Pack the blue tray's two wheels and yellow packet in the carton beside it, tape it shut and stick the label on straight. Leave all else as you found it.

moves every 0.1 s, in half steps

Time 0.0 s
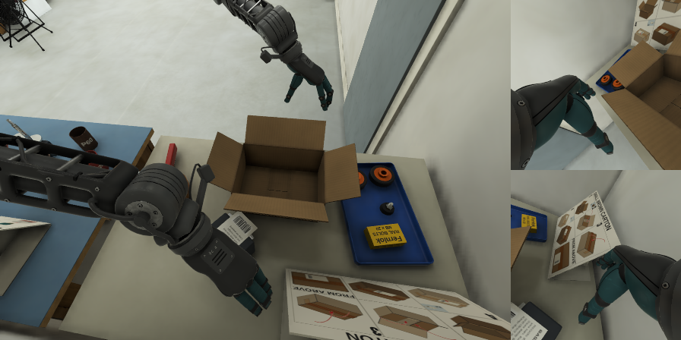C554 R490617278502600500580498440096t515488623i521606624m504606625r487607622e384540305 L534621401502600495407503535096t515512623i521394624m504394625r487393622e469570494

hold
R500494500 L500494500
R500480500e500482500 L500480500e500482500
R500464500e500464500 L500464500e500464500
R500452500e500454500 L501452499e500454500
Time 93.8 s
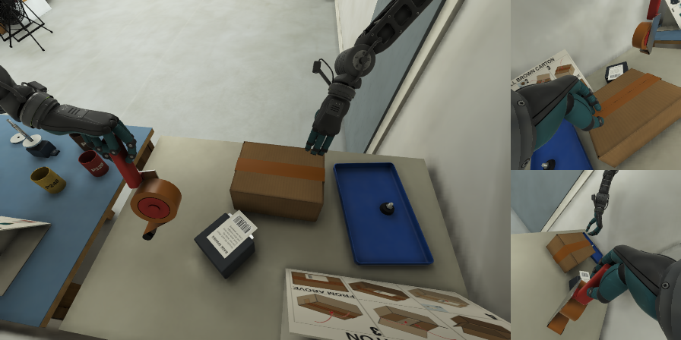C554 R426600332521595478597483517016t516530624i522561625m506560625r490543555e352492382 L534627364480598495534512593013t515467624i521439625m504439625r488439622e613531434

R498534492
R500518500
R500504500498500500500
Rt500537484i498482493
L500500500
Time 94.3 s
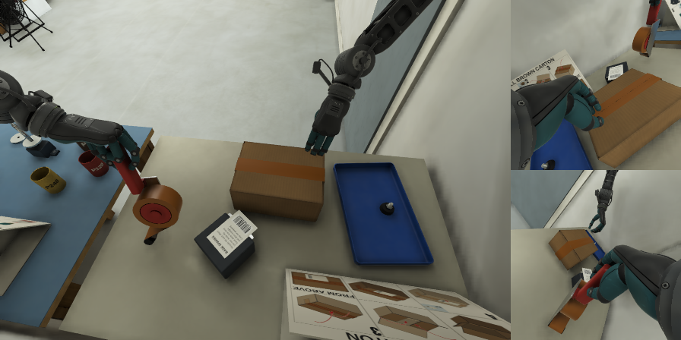C554 R426603332519596478597484517016t516530624i522561625m506560625r490543555e353498384 L534627364480598495534512593013t515467624i521439625m504439625r488439622e612531434

R500504500498500502500
R500520500498502504500
R500530500498502506500
R498532500498502506500
R498522498
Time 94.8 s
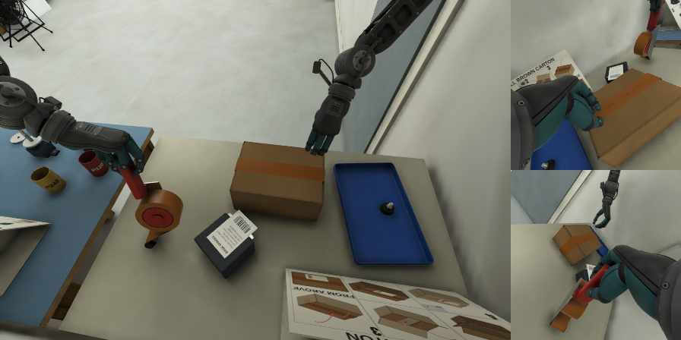C554 R425610332514596477598489516016t515529624i523560625m506560625r490543555e354503385 L534627364480598495534512593013t515467624i521439625m504439625r488439622e613531434

R498510498498500502500
R500500500
hold
hold
R498504518500500498500t500534486i498485494m498478485
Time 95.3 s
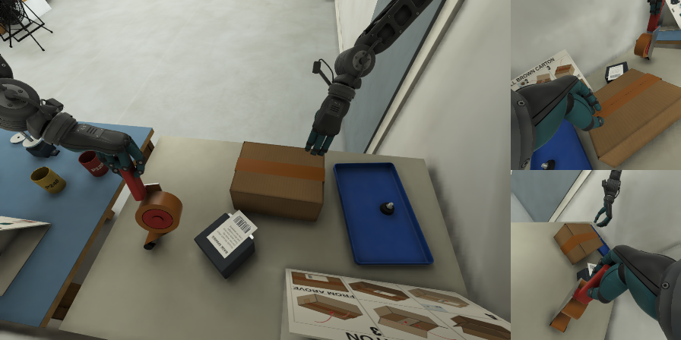C554 R425611332514596477598490516016t515529624i523560625m506560625r490543555e355504386 L534627364480598495534512593013t515467624i521439625m504439625r488439622e613531434

R494510538502500498500t499527491i499489496m499482489
R491516556504498498500t499523493i499492497m499485491
R491520564504498498500t501520494i500495498m497487493
R491526568504498498500t504518495i500497499m496488494
R491530568504496498500t506516496i500498500m498488495
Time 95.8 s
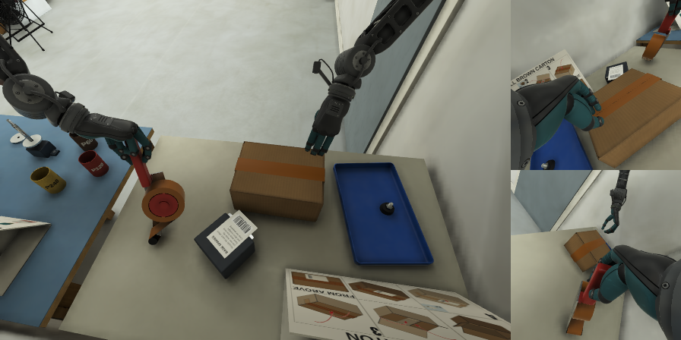C554 R423615346515597480598488517017t511529624i523560625m507561625r490543555e354502389 L534627364480598495534512593013t515467624i521439625m504439625r488439622e613531434

R491536566504496500500t506515497m499489495
R493538564504496500500t504514497
R493542562504496502500t504513497i499497499m499490496
R493544560506496502500
R493546556506494502500m499491496
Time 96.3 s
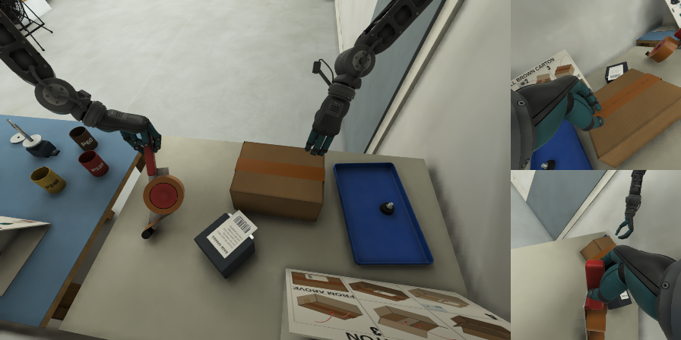C554 R420627364515598484597488521018t513528625i523561626m507562626r490543555e355507396 L534627364480598495534512593013t515467624i521439625m504439625r488439622e613531434

R495548554504494502500t504512497
R495552550502494504500
R497554550504494504500e520540526
R497558544504494506500e524542522
R497560540504494506500e526544518
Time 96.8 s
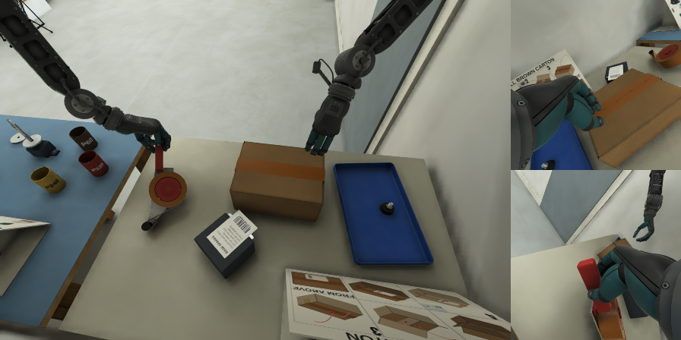C554 R419642377512599488596492526019t513528625i523562626m507562626r490543555e360517402 L534627364480598495534512593013t515467624i521439625m504439625r488439622e613531434

R496562534502494506500
R496564532502494508500
R498566530502494508500
R498566524502494508500
R500554520502496508500
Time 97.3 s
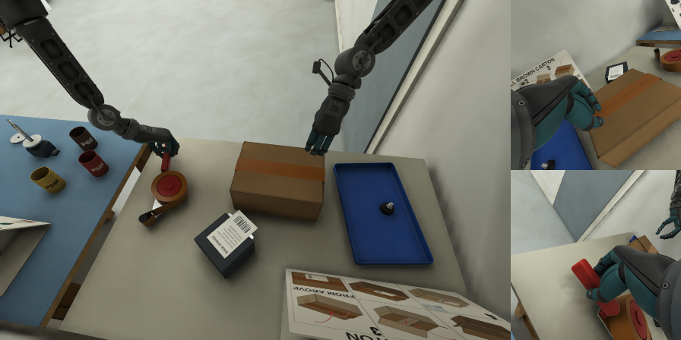C554 R418660385506599489595498532019t516527625i523563626m506559624r490543555e369529405 L534627364480598495534512593013t515467624i521439625m504439625r488439622e612531434

R500538514502496506500m500494498
R498520508
hold
hold
Rt498513497i500494498m499496499
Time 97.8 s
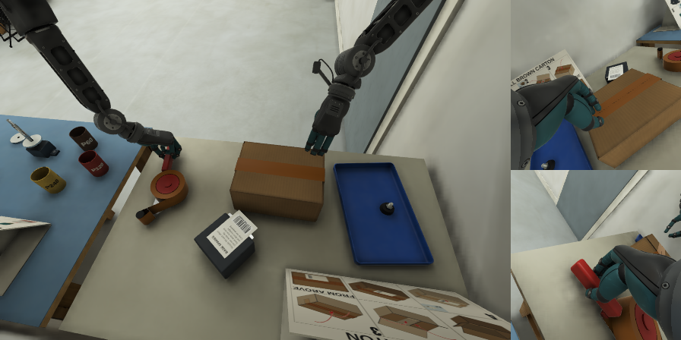C554 R418664386504599490594499533018t518527625i523563626m507558624r490543555e372533405 L534627364480598495534512593013t515467624i521439625m504439625r488439622e612531434

R500500498t498510498i500496499m500497499 L498500498t500506500i500494500m500494500r500494500
R500502498t499503500i500499500m500499500 L488500486506498496500t500518500i500482500m500485500r500487500
Rt500499500i500501500m500501500 L476500470512494492500t500517500i500483500m500484500r500488500
R500500498500500502500t500497500i499503500m500503500 L461498452518492488500m500488500r500488500
Rt500496499i499505500m500505500 L451500447524492486500i500496500e473542418
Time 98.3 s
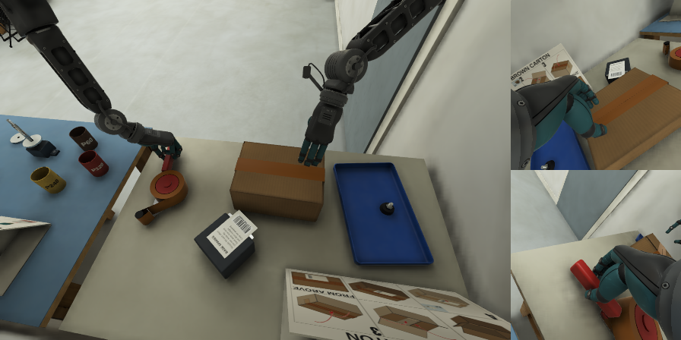C554 R418664386503599490595500533023t518524626i523565626m506560624r490543555e372533405 L528627357486599503530501595048t515485625i521422625m504422625r488423622e611536425

Rt498492499i500509500m500512501r500498504 L445500439526492484500r500495500e457550413
R500498500t498496499i501507500m500511501r500499505 L443502437528490484500t500501500e441552415
R500482502t498499500r500500506 L441502439528490484500
R502464502498502500500i501500499r500499506 L441504437528490484500
R504450500492504502500t499502500m500501500 L443508435528490484500
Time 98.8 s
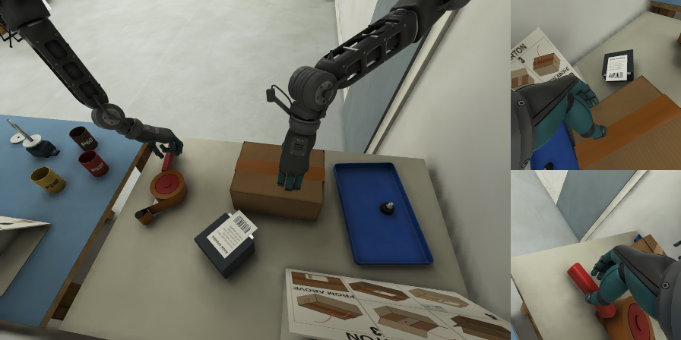C554 R418659386503599489595501532037t516520625i524572625m506572625r490541563e369530404 L514628341499596528519473594050t515486625i521421625m504421625r488420622e595549403

R510440496486508504500r500499503 L445516439528490484500
R518436492480510508500 L457536453522492486500
R526438488476512508500r500500501 L470554472514496490500
R530452488478510504500e475464450 L488548492506498496500
R522466490482508504500e483476436 L498530500
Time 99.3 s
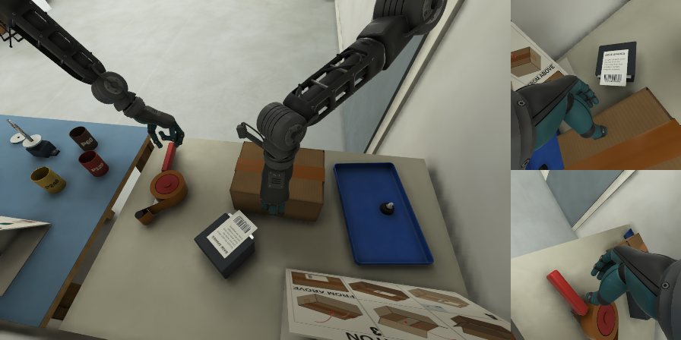C554 R423645384496596473597510523036t515521625i524572625m506572625r490541566e360517398 L506637334506591542512458590050t515486625i521421625m504421625r488420622e575554389

R512476490484508506500e491484444 L504518504
R514478494486508504500 L502516508500500500500
R516476494486506504500 L500516510
R524470486480510508500 L502512514
R534462480472514510500 L504504524
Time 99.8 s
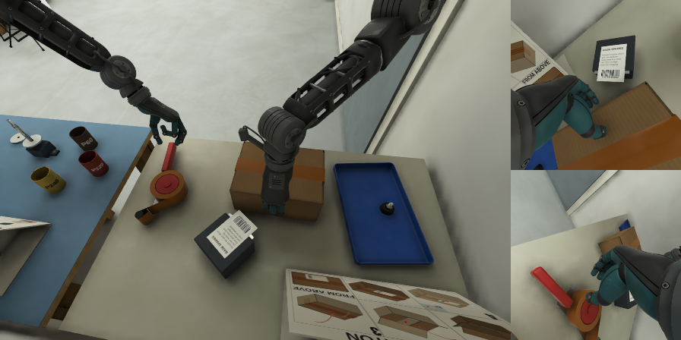C554 R427637380486589457597520511036t515521625i524572625m506572625r490541566e359514391 L506642336506591542512458590050t515486625i521421625m504421625r488420622e574554390

R544460475468514512500 L508500530
R546462473468514514500 L508500532
R550464465468512516500 L506500534
R554468463470510518500 L506500536e518500516
R555474459474508520500 L506502534m500502500
